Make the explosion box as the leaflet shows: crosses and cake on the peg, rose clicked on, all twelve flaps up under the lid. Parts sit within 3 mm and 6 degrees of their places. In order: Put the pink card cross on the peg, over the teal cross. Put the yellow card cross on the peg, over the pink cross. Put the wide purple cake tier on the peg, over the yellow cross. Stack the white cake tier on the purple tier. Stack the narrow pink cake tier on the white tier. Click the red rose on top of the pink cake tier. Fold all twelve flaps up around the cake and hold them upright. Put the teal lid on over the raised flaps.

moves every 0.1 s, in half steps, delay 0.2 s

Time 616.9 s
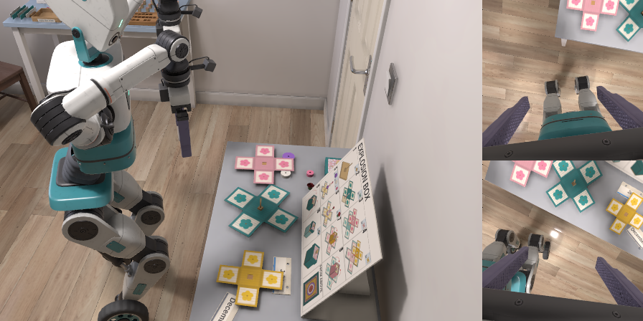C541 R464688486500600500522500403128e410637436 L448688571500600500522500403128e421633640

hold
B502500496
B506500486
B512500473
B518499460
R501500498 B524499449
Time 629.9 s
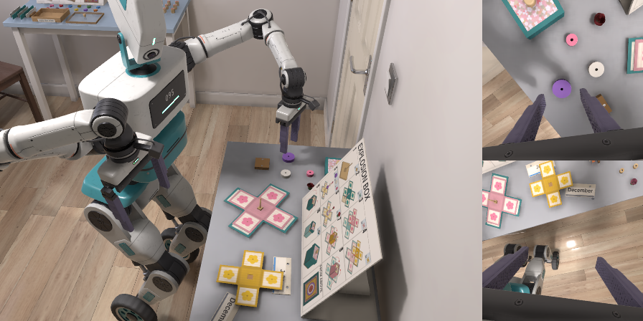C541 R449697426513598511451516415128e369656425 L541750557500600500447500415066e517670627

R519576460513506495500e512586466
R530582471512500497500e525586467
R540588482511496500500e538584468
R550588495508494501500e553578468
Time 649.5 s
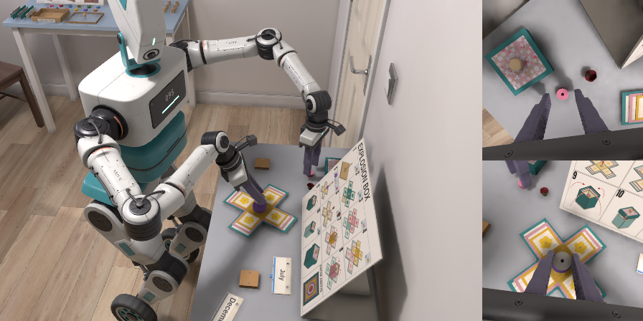C541 R517753494549587509518500402033e446698423 L559761536500600500447500415046e524677600

hold
hold
L500500500500500500473
hold
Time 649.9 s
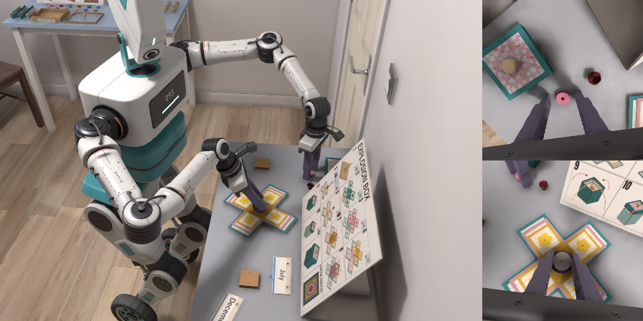C541 R517757494549587509518500402033e446699423 L559764536500600500447500415046e524678600

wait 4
L500500500500500500495
hold
hold
R500500500500500500513
hold
hold
hold
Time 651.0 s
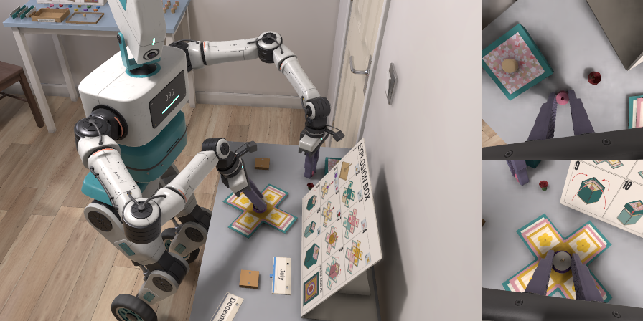C541 R517757494549587509518500402033e446699423 L559764536500600500447500415023e524678600

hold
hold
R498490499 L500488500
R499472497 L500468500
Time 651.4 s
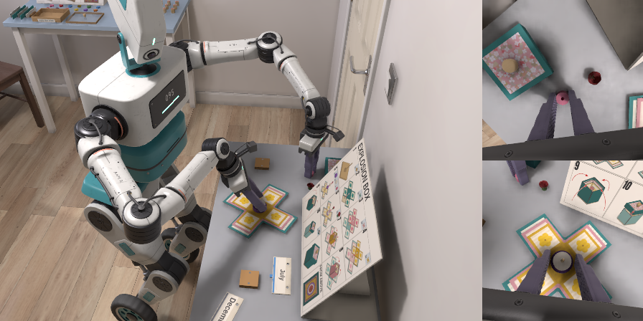C541 R517757494549587509518500402046e446699423 L559764536500600500447500415023e524678600

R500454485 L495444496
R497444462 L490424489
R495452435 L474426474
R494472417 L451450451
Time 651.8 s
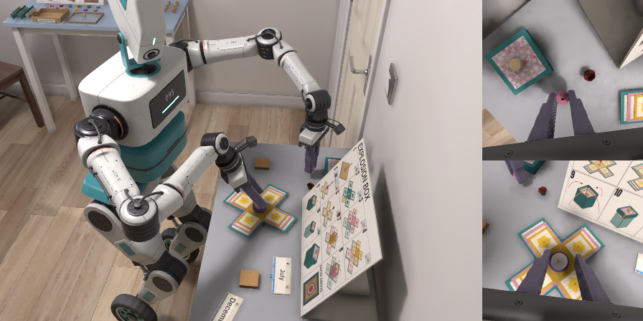C541 R517748490549587509518500402046e443695421 L558753535500600500447500415023e523673601

R495486406 L434478435502502501500e493474460
R494490404 L430494431
R493490405 L430498431500502500500
R492490407 L428502430
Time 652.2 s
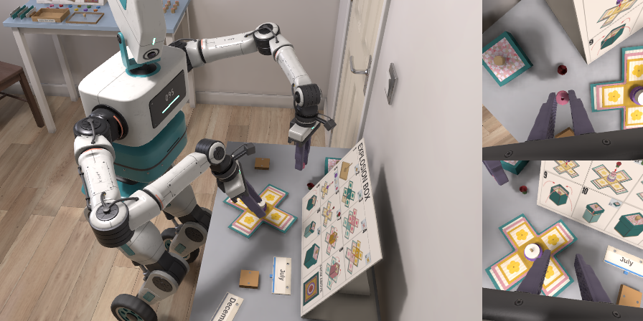C541 R515743471549587509518500402046e427692413 L545746522500600501446500416023e522668593

R494492419 L429500428497504501500
R495494437 L429500428
R499496462 L430500431500502500500
R500498485 L432500431500502500500e478494434
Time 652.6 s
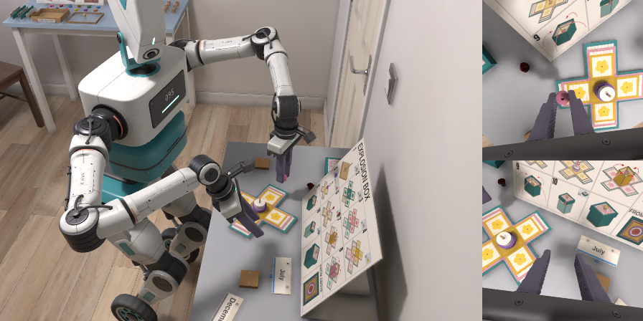C541 R513741453549587509519500402046e415691410 L529746507500600500444500417023e520667581

R499500497 L441504440e479496443
L457510458
L475512476
L491506490499502502500
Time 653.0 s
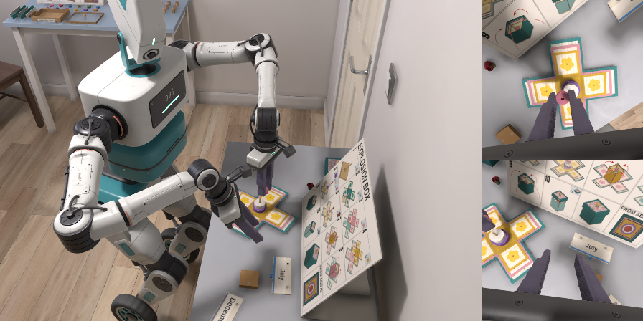C541 R513741451549587509518500402046e414691410 L517747495500600500444500417023e515667569

hold
hold
hold
L499508502
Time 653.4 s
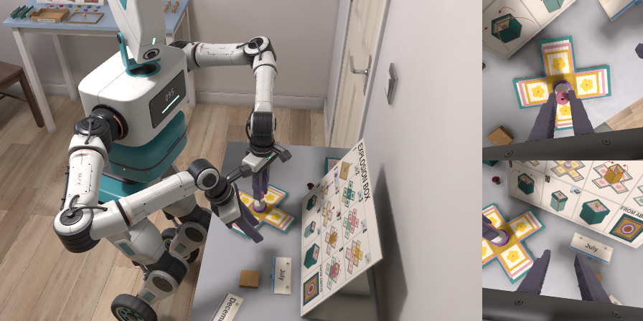C541 R513741451549587509518500402046e414691410 L515748493499600500443500418023e515668568

L497514501
L497518501
L500518500
L500524500
L500526500
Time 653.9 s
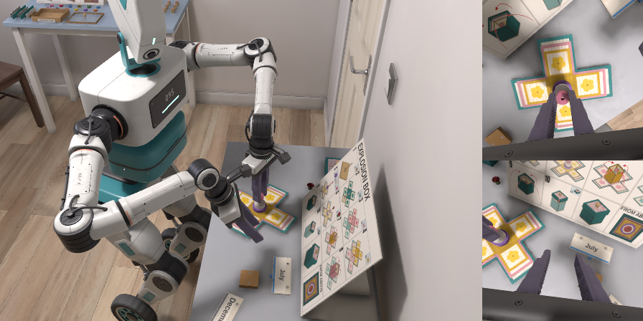C541 R513741451549587509518500402046e414691410 L515751494499600500443500418023e516669567

L500516500
hold
L500500500
hold
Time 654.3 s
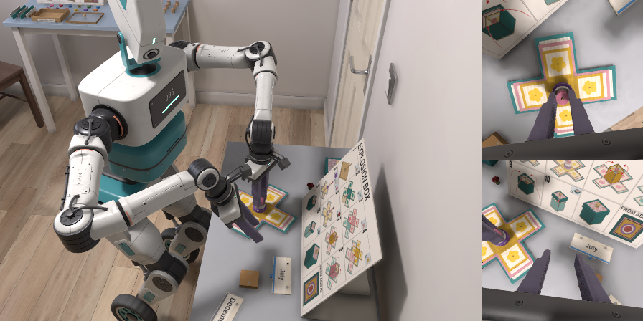C541 R513741451549587509518500402046e414691410 L515755494499600500443500418023e516671567

L500500500500500500513
hold
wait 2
R500500500502502501500 L500496500
R500500500510516502500 L504478502
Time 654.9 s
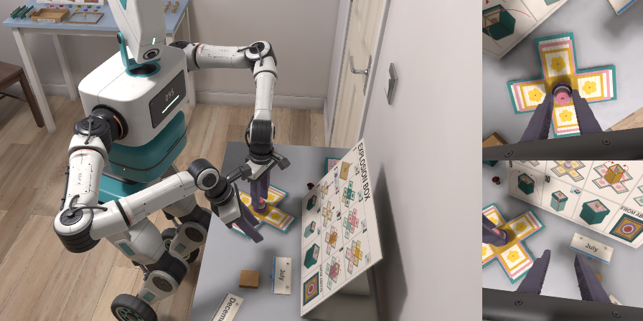C541 R513741451549587509518500402046e414691410 L515755494499600500443500418036e516671567

R500500500518534503500 L510460507500500500509
R500500500528552506500 L538460523500498500500
R500500500536566507500 L567474542
R502502501540570508500 L586488554500496500500
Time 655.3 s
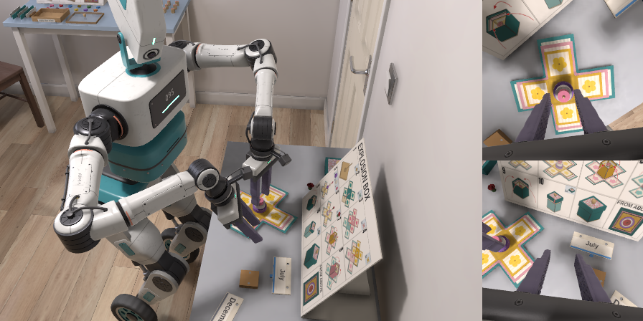C541 R513741451549587509501510400046e414691410 L517749495500600500443500418045e516668570

R502500501541572507500e500496500 L589496556
R500500500541572507500 L589500556501498498500e511502540
R500498500538570508500 L589502556501498498500
R498500499534558508500 L589500556501496498500
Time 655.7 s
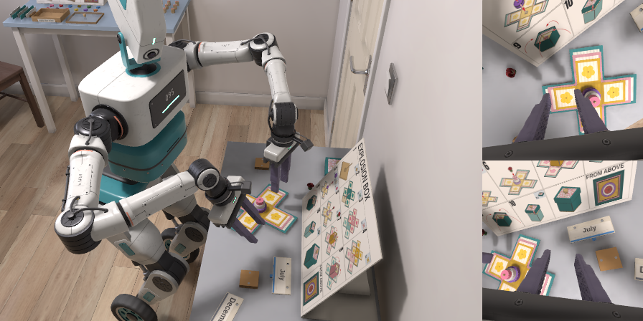C541 R513741451549587509450536421046e414691410 L535747506499600500445499417045e520669580

R500502500526542505540 L584504553
R497510507521524507540 L561514539500498500500
R494520519520508509540 L538522523
R492530529525500513540 L518518510
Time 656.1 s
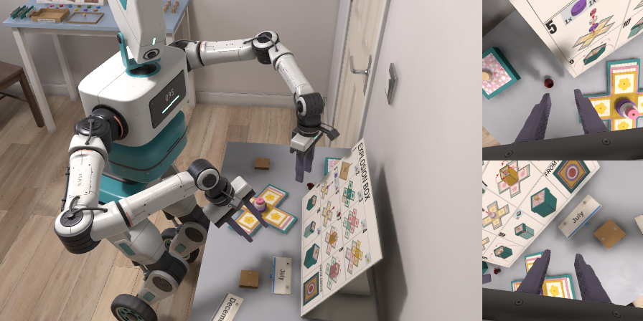C541 R513742451549587510424548455046e414692410 L554748517500600500447500415045e522672585

R489536536530500515540
R487534540534500517540
R487530540535500515540 L500500500
R488526538535500515540
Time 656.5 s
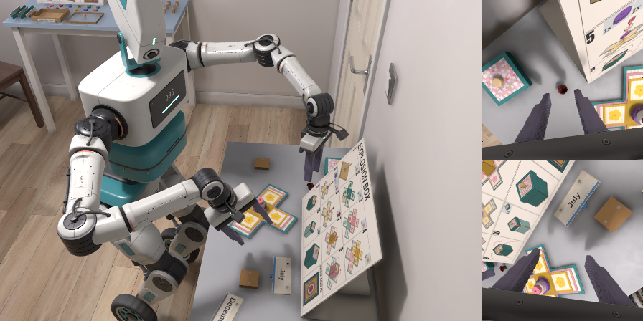C541 R511748458540588527419548467086e415696411 L557750519500600500447500415045e522674585

R489520536536500518532
R489512535536498518500
R490508533534498517500
R491504531534500517500
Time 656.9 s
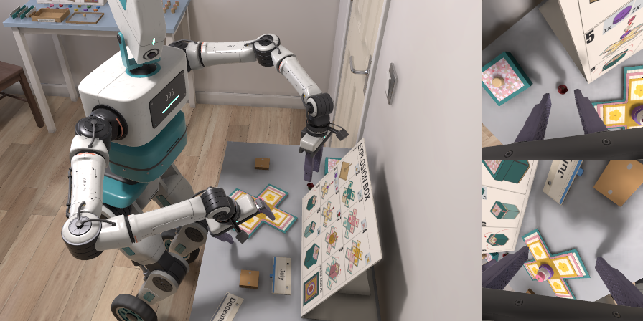C541 R509753466531583547414545478128e416699411 L557750519500600500447500415045e522674585

R491498531535500515500
R493492525535500515500
R495490522534500517500
R498486519534500517500
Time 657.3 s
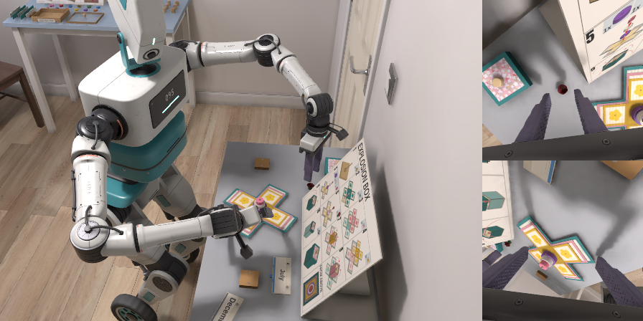C541 R507753473520568570408538490128e420705413 L557750519500600500447500415045e522674585

R499480517534500517500
R500476511534500517500
R502474505534500517500
R506472501534500517500
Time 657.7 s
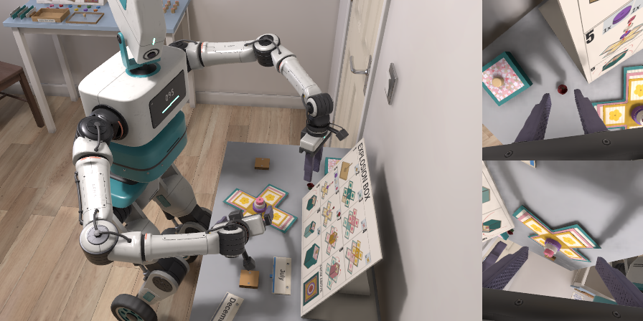C541 R506750477513550586404527498128e424710416 L557750519500600500447500415045e522674585

R507470499534500517500
R509466493534500517500
R512466488536500518500
R515468485535500515500
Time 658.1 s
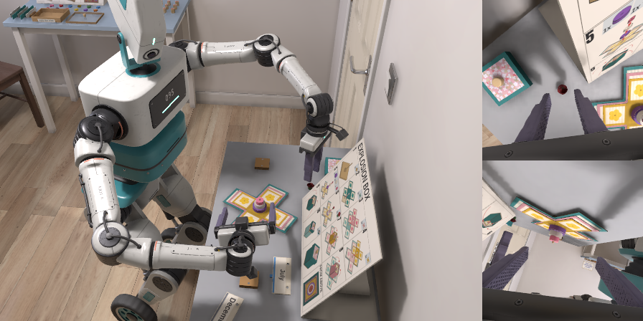C541 R508743477508527596401515504128e429715419 L557750519500600500447500415045e522674585

R515474485533500514500
R510496487523500512500
R506518492512500507500
R503518497
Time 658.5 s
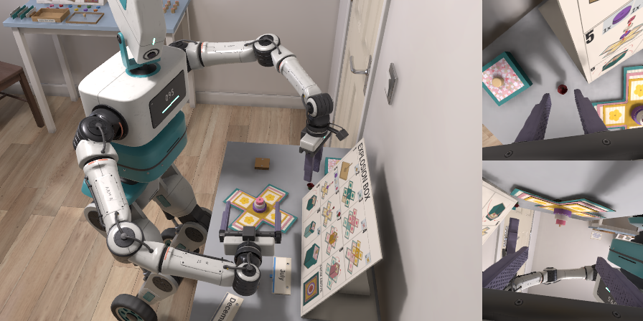C541 R511737474506503600400502506128e436719424 L557750519500600500447500415045e522674585

hold
R500500500
hold
L500502500
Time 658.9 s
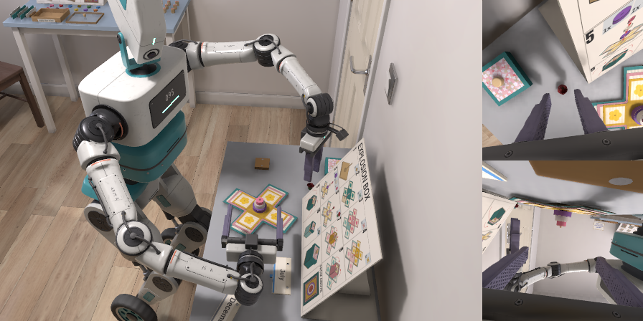C541 R511740473506500600400500506128e437721426 L557750519500600500447500415045e522674585

L501518498
L503536499
L502550501
L502552501
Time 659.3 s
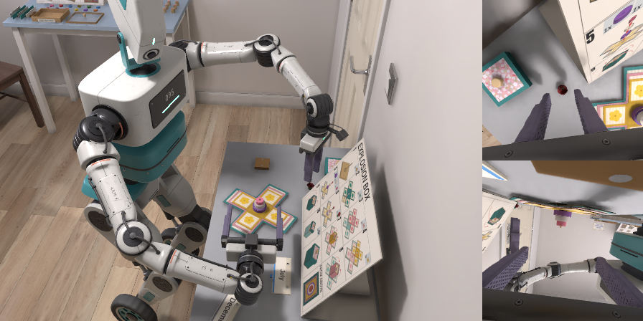C541 R511740473506500600400500506128e437720426 L557753519500600500447500415045e522676585

L500544500
L500530500
L499516502
hold
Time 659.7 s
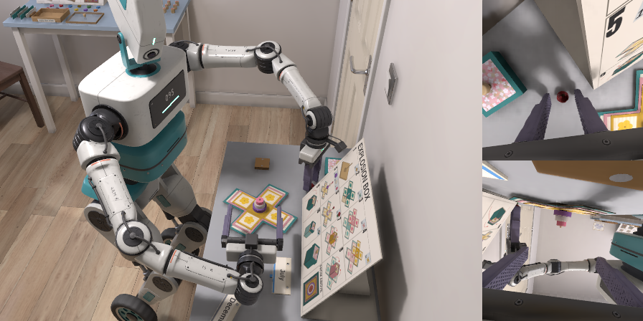C541 R511740473506500600400500506128e437720426 L557763519500600500447500415045e523681584

L502500501
L501500498500500500471
hold
L500500500
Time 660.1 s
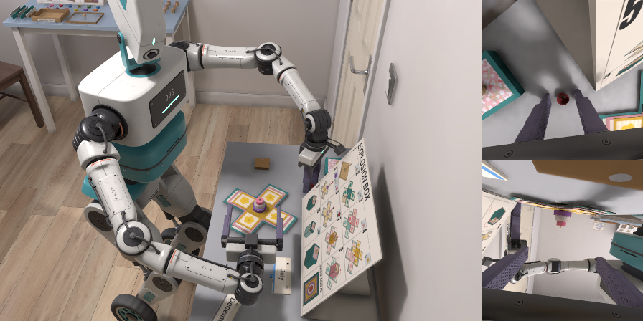C541 R511740473506500600400500506128e437720426 L558764519500600500447500415045e523681584

hold
hold
hold
L500500500500500500493
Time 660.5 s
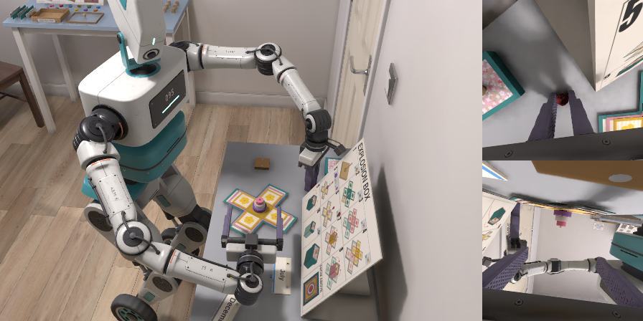C541 R511740473506500600400500506128e437720426 L558764519500600500447500415021e523681584

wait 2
L500480500
L498456499
L492430494
L480420487e492452499
L455436472
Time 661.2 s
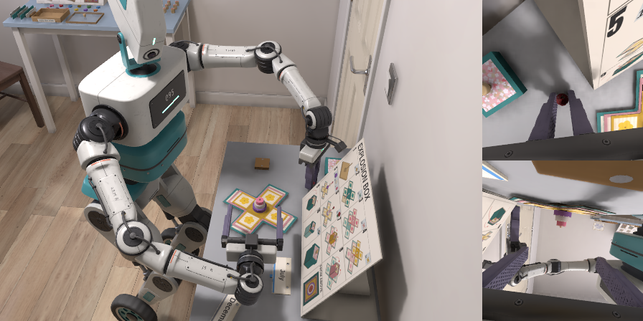C541 R511740473506500600400500506128e437720426 L557758519500600500447500415021e523677585

L430464459502502501500
L417488449500504500500
L416496447
L414500448499502502500
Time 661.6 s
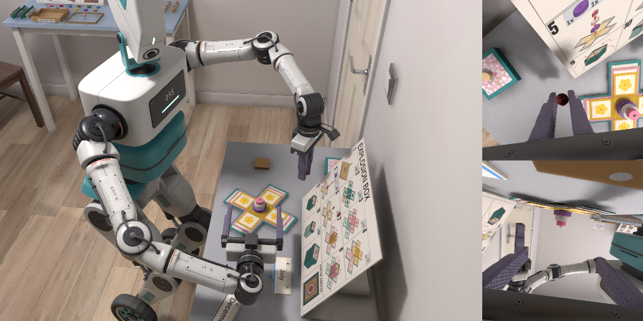C541 R511740473506500600400500506128e437720426 L546746512500600500446500416021e521669582

L414500446499504502500
L416500447e482488455
L421502451500502500500
L438508462500502500500
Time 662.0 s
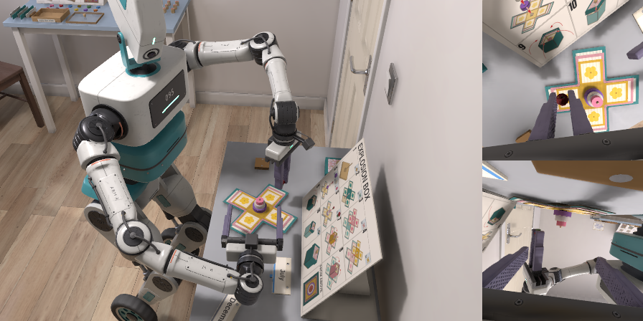C541 R511740473506500600400500506128e437721426 L527746501500600500444500417021e517667574

L458512476499502502500
L480508487
hold
hold
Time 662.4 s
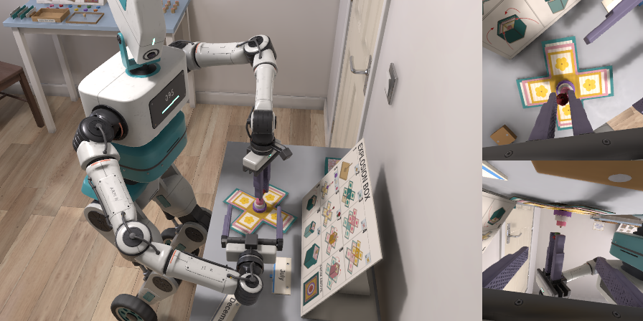C541 R511740473506500600400500506128e437721426 L515748494500600500443500418021e515667568

hold
L502510501
L502516501
L500520500
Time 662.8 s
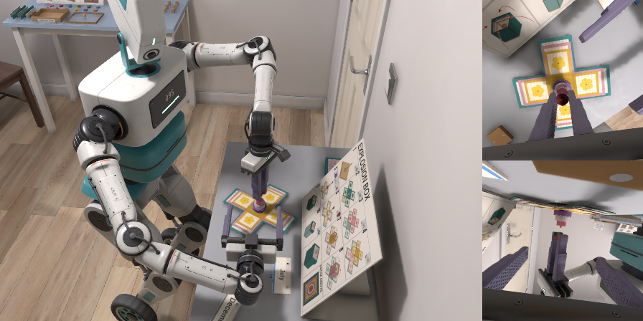C541 R511740473506500600400500506128e437721426 L515749493500600500443500418022e515668568

L500518500
hold
hold
hold
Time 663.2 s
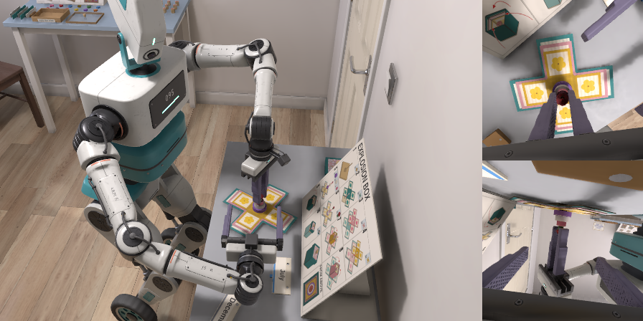C541 R511740473506500600400500506128e437721426 L515752494500600500443500418022e516669567

L500502500500500500513
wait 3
L500502500
hold
L500494500
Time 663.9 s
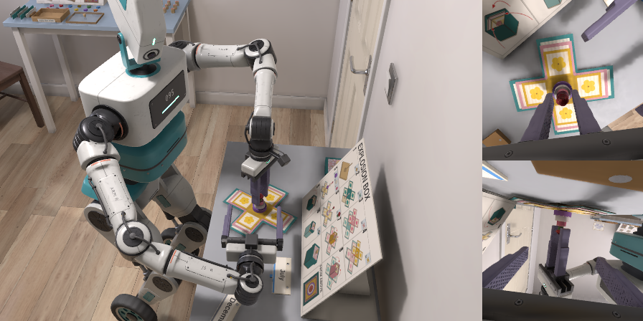C541 R511740473506500600400500506128e437721426 L515752494500600500443500418035e516669567

L500480500
L500470500
L500468500
L502476501
hold
